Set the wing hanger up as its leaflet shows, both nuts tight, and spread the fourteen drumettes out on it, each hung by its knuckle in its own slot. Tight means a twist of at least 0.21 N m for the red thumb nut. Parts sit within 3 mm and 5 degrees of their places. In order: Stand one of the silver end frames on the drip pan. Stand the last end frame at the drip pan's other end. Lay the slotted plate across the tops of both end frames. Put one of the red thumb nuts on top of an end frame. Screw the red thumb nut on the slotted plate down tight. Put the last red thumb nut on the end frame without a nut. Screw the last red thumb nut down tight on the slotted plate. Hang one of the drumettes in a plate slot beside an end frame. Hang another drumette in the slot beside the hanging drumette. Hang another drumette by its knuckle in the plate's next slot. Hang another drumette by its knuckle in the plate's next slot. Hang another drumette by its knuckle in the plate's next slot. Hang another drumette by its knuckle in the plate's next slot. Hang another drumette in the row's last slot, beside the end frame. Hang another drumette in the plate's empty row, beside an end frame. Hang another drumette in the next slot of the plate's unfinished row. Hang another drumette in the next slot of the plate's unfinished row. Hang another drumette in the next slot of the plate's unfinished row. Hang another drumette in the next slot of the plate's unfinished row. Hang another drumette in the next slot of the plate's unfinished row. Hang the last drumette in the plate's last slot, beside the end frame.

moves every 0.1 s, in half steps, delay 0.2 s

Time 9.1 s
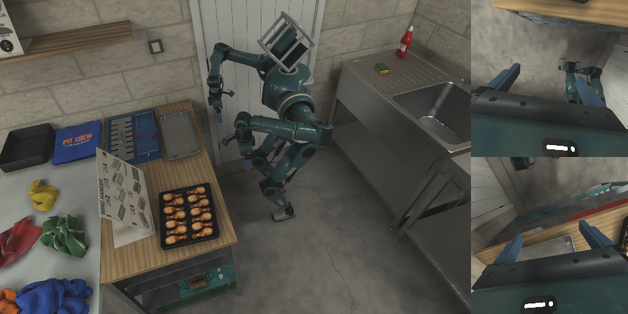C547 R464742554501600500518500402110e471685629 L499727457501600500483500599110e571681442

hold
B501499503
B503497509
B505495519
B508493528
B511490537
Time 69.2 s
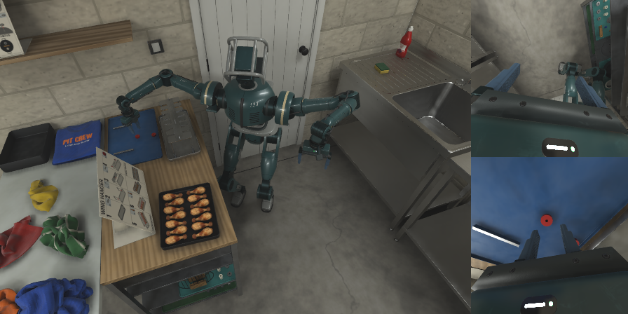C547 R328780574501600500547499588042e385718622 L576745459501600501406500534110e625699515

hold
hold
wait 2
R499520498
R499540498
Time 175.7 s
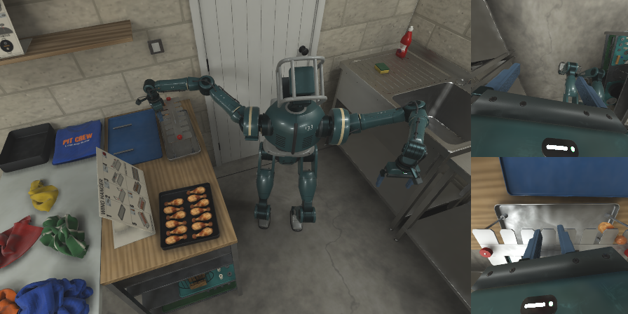C547 R377750564500600500448500586031e452699567 L654745424500600501401500513110e689698490

R500448500e499452498 L500448500e498452501
R500446500e499452498 L500448500e498452501
R500452500e499454498 L500452500e500454500
R500460500e500458500 L500460500e500458500
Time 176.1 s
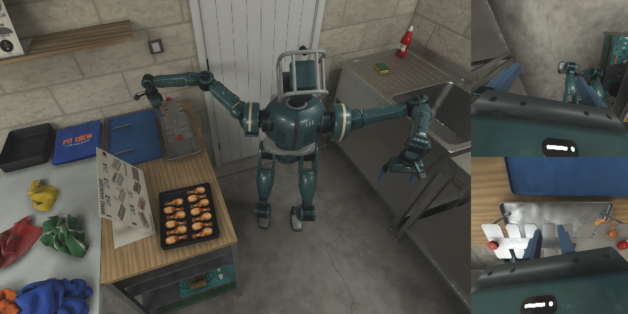C547 R377740564500600500449500586031e452689567 L654734424500600501401500513110e689688490

R500472500e500464504 L500472500e502466499
hold
hold
hold
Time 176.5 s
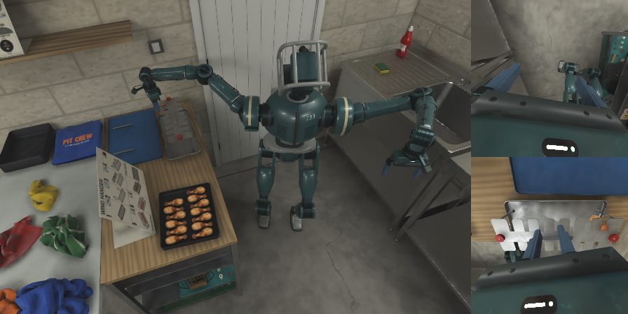C547 R377732564500600500449500586031e452682567 L654727424500600501401500513110e689681490

hold
hold
R503504483500500500497
R506510463499502503496
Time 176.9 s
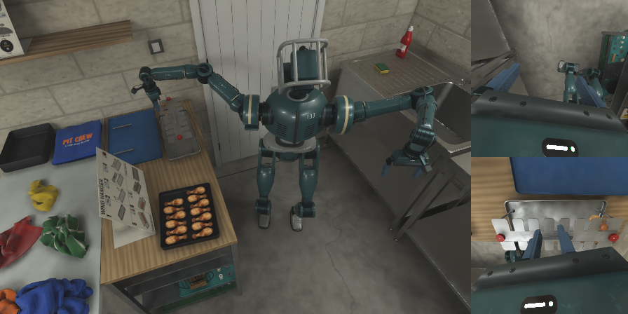C547 R377732564500600500448500586031e452682567 L654727424500600501401500513110e689681490

R509516444499502503509
R514520430499504503500
R516526413497504504497
R516530400497504504500
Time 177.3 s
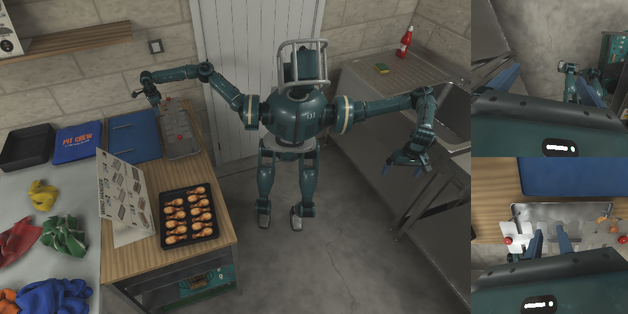C547 R379736553499600500450499587030e454681568 L654727424500600501401500513110e689681490

R518532387497504504500
R519534380497506504500
R519534380497506504500e476502474
R519536380497506504500
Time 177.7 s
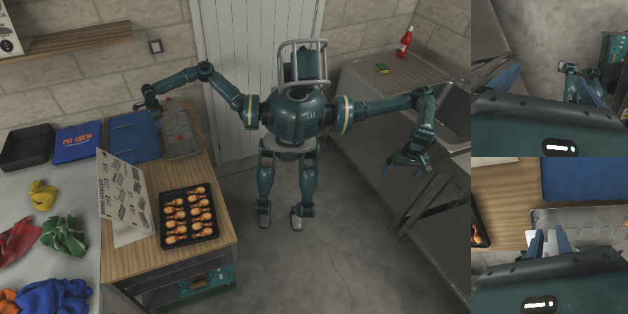C547 R383744526495600498454499589025e452679565 L654727424500600501401500513110e689681490

R519536380496506505504
R521536379496506506500
R521534379498506505497
R520536377497508504500e457524443
